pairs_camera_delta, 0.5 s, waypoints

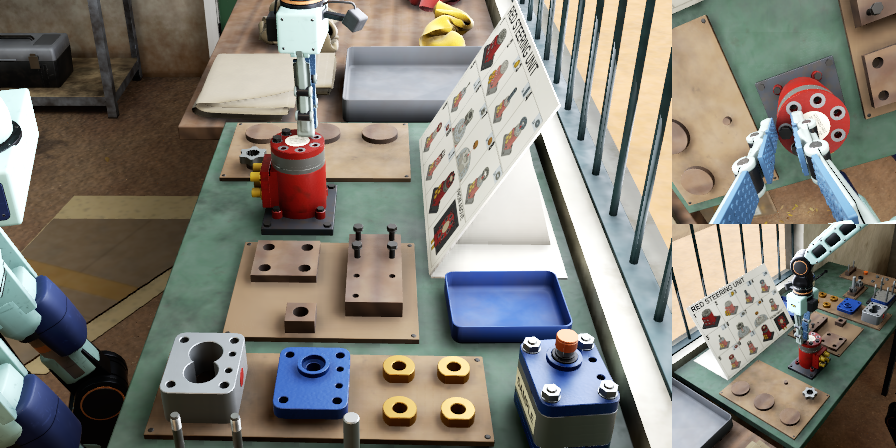R -44 -160 1301, 2 84 54, -13 54 -83, 19. Base. Camera 1527, -2 -85 -53

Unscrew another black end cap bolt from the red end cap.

position x=-1 y=+2 z=-3 rotation rx=+0.7 ry=+25.9 rz=+16.6 grip=-11 | base forward=+0 left=+0 turn_left=+0.0
